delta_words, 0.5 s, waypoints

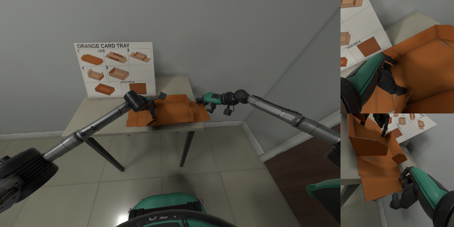R 202 494 466, -16 97 20, -80 -24 54, 27, tips 16 18 107, 16 76 107, 6 43 74, -10 41 66, -22 39 59. L -81 475 415, 23 97 3, 14 0 -99, 57, tips 14 2 124, 15 -95 126, 7 -45 64, -10 -42 58, -22 -41 52. Camera 491, 1 76 65, 100 -1 0

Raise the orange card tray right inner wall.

R left 7 up 11 tipnear 2 tipright 3 open 1t500500500i500500500m500500500r500500499l500500500 L down 9 near 1 tipnear 1 close 15t501491501i501506501m500500501r500500500l501501501
